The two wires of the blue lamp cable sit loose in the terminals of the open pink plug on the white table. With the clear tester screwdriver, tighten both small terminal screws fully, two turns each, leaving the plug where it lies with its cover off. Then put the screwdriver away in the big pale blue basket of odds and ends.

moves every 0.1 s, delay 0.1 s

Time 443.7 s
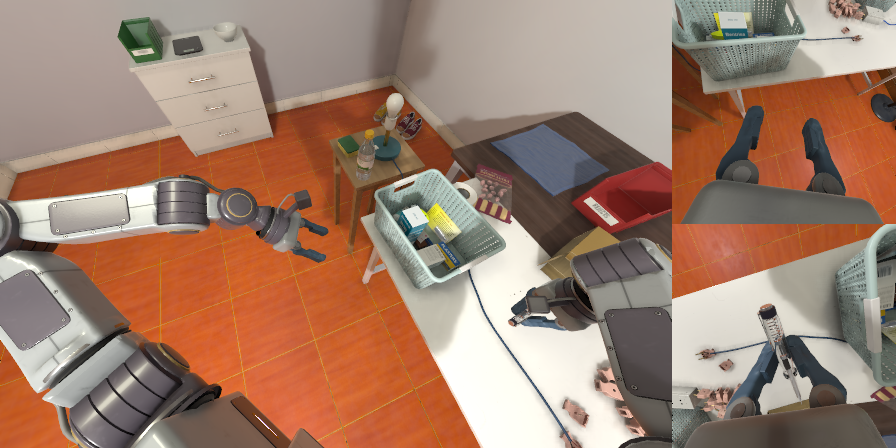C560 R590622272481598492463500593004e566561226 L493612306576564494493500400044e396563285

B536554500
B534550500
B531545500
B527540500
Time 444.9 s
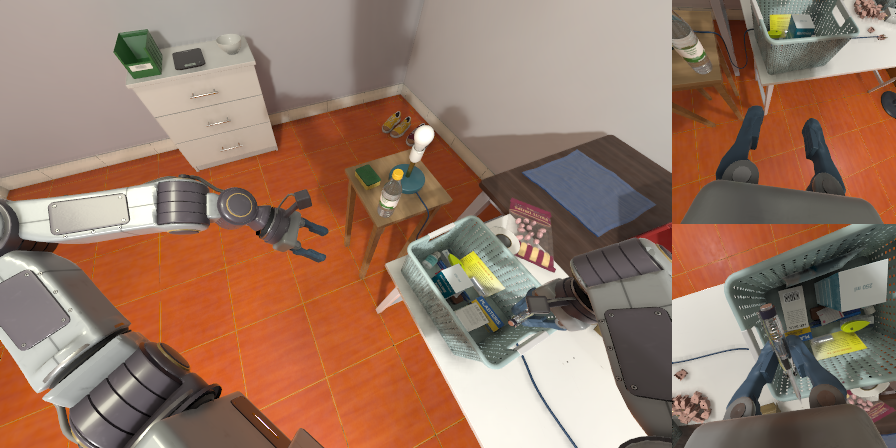C560 R591618263481598492462500592004e566558220 L494608296576564495494500400044e395560278

hold
hold
hold
R500505502
R500511504500501501500
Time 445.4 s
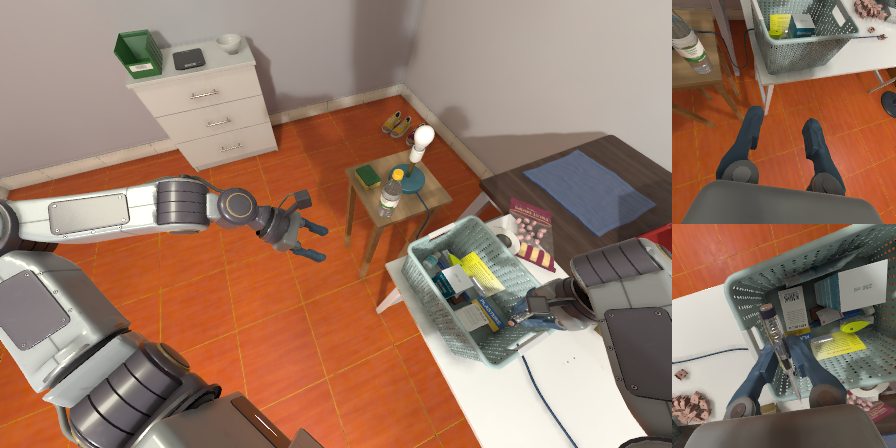C560 R591619263481598492462500592004e566558220 L494608296576564495494500400044e396560278

R499522507499501501500
R499530510499501502500
R498538511499501502500
R499542510
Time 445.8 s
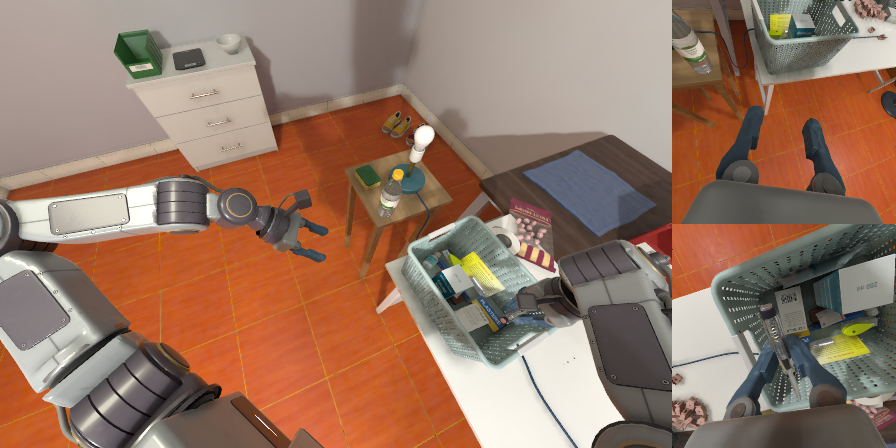C560 R591625265479597491463500593004e567562223 L494608296576564495494500400044e396560278

R499545506500501501500
R500545503
R499544501
R500540500
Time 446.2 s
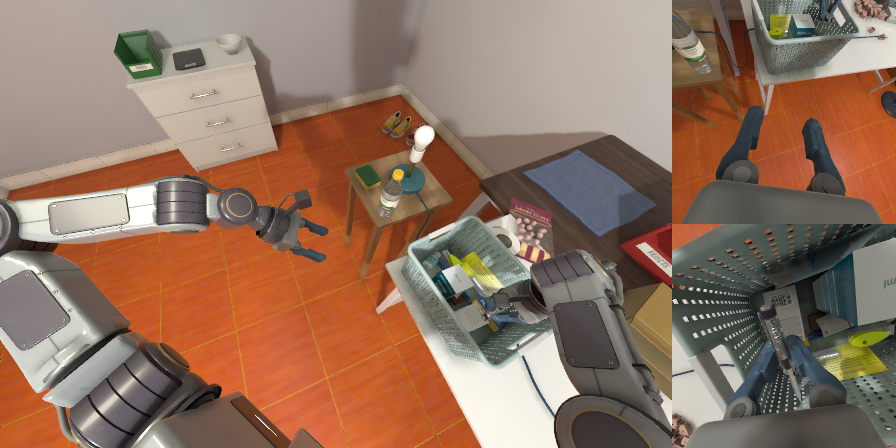C560 R590640268477597490463501593004e569572225 L494608296576564495494500400044e396560278

R499533500
R500526500
R500519500
R500514500
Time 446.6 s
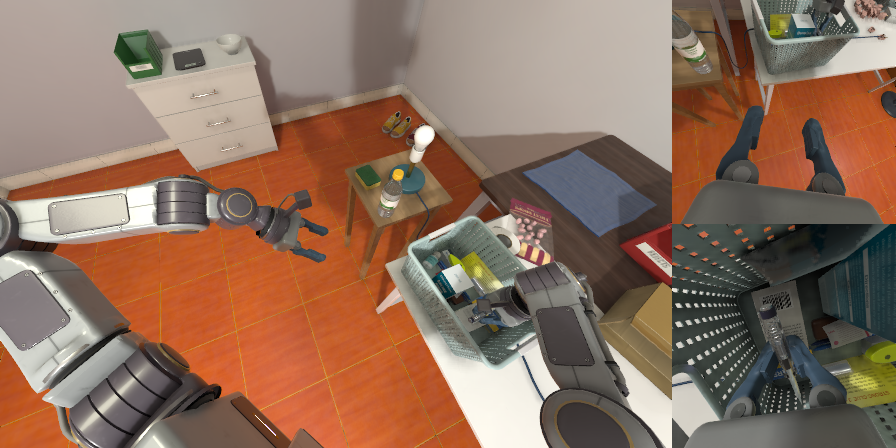C560 R590652268477597491464500593004e571579226 L494608296576564495494500400044e396560278

R500509500
R500506500
hold
hold
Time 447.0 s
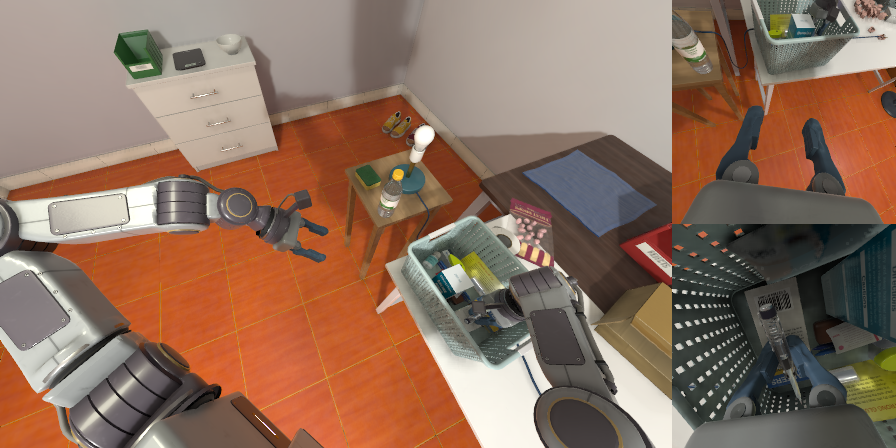C560 R590656268477597491464500593004e571582226 L494608296576564495494500400044e396560278

R500500500
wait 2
R499500500500500500510
R499501500500500500507
hold
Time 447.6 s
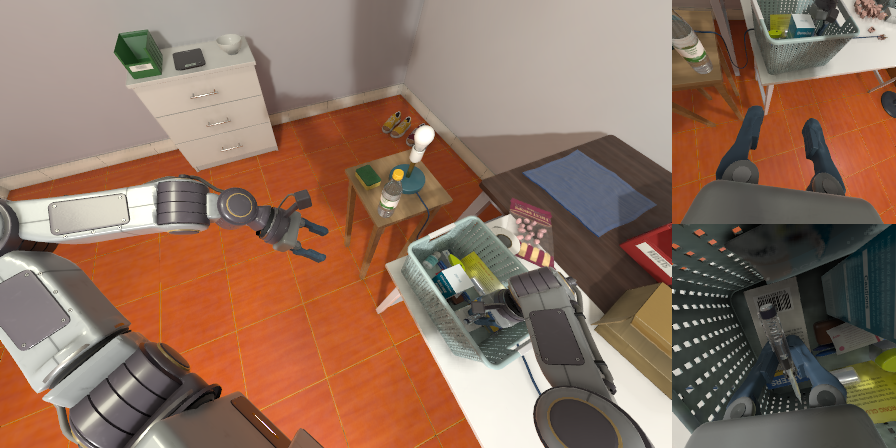C560 R590656268477597491464500593004e571582226 L494608296576564495494500400044e396560278

hold
hold
R499500500500500500504
hold
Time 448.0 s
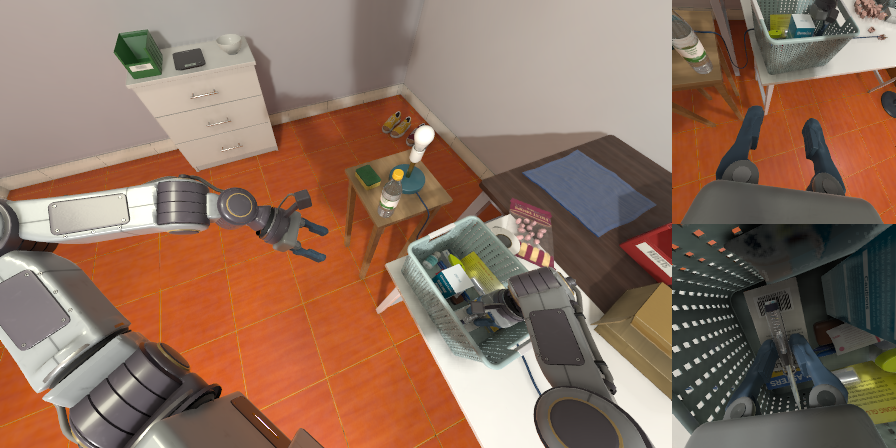C560 R590657268477597491464500593013e571582226 L494608296576564495494500400044e396560278

R500500500500500500510
hold
hold
hold
R500500500500500500504
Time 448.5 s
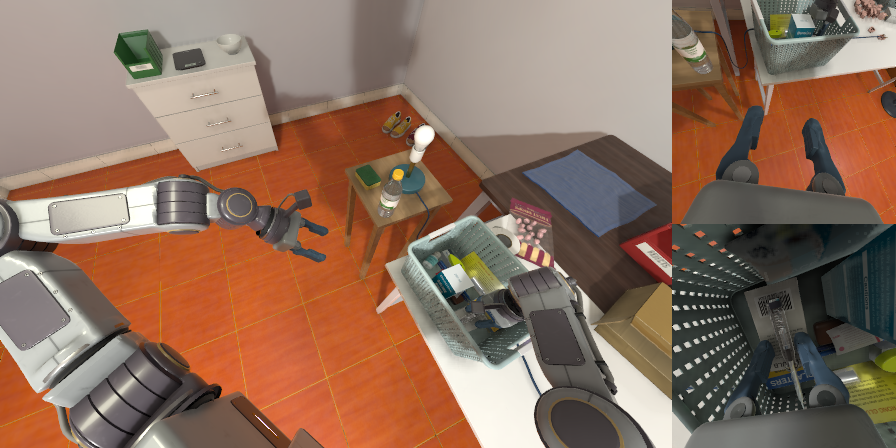C560 R590656268477597491464500593023e571582226 L494608296576564495494500400044e396560278

R499498500
R499495500
R500487500
R501479500e498489500
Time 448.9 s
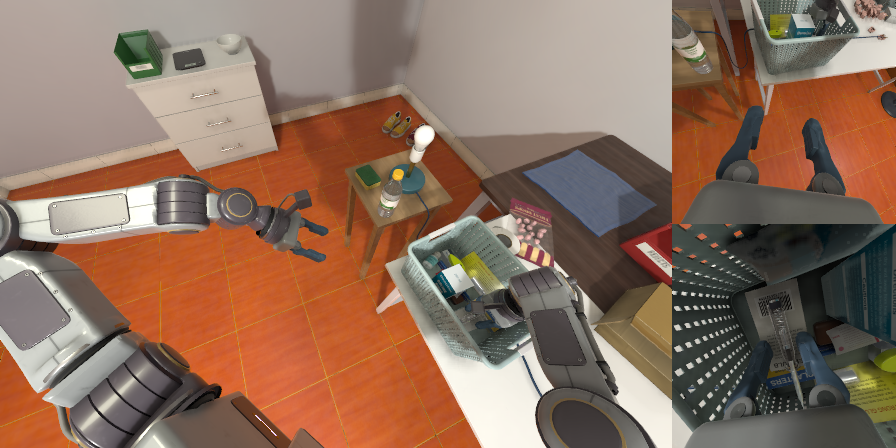C560 R590656268477597491464500593027e571581225 L494608296576564495494500400044e396560278

R502467500e496481499
R501457500500500500523e494476499
R502447500e490472500
R502442499
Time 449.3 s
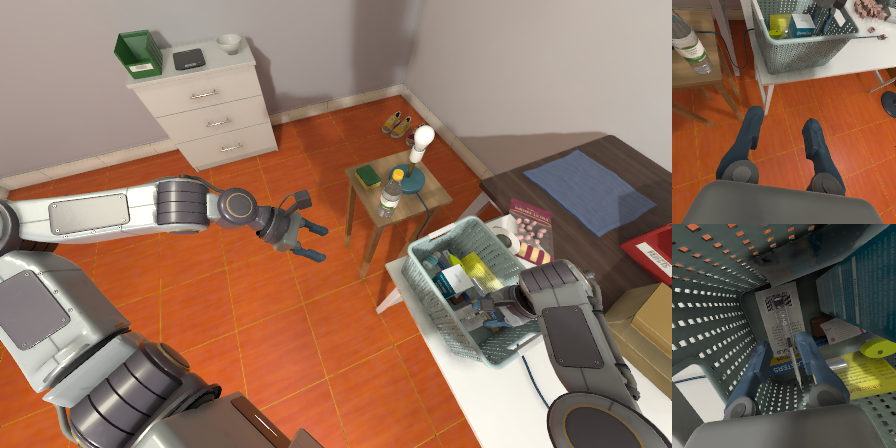C560 R590646268478597491464500593028e570575225 L494609296576564495494500400044e396560278

R502442499
R501446499
R500457500
R500469500
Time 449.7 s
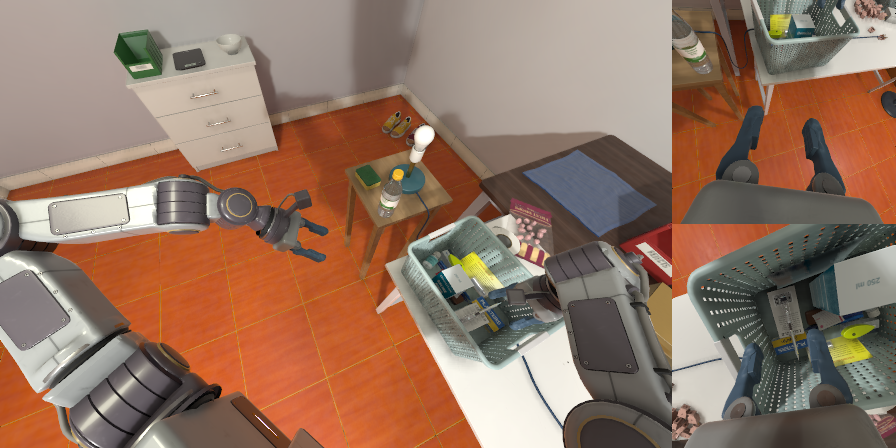C560 R591626268478597492464500593050e566565225 L494608296576564495494500400044e396560278

R500483500
hold
hold
hold
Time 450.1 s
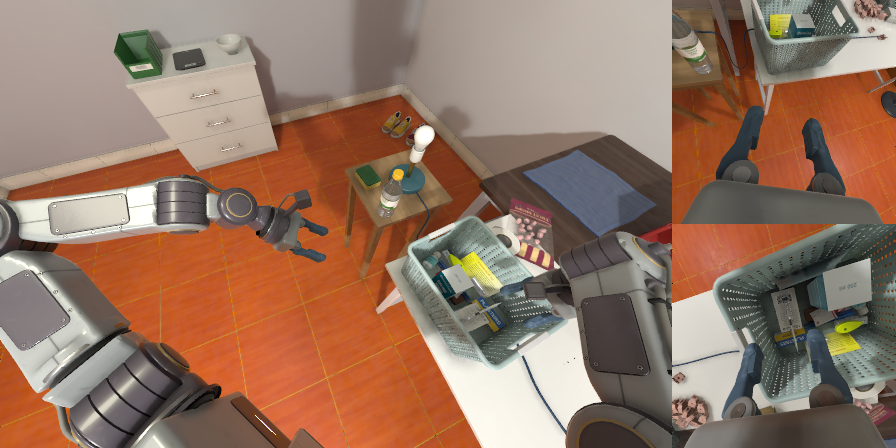C560 R591618268478597491464500593050e563562225 L494608296576564495494500400044e396560278

hold
hold
hold
hold
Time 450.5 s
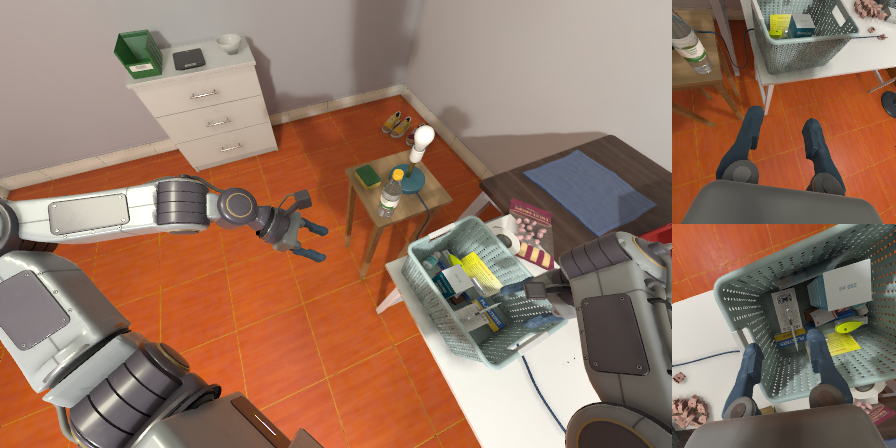C560 R591618268478597491464500593050e563562225 L494608296576564495494500400044e396560278

hold
hold
hold
hold
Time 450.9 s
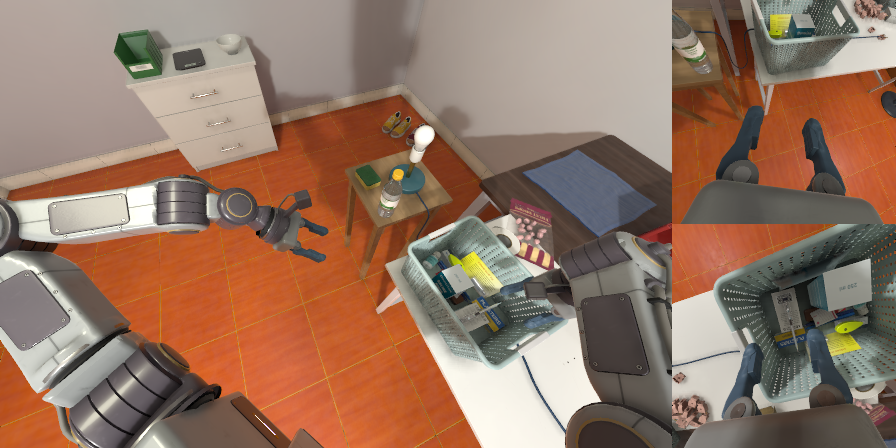C560 R591618268478597491464500593050e563562225 L494608296576564495494500400044e396560278

done
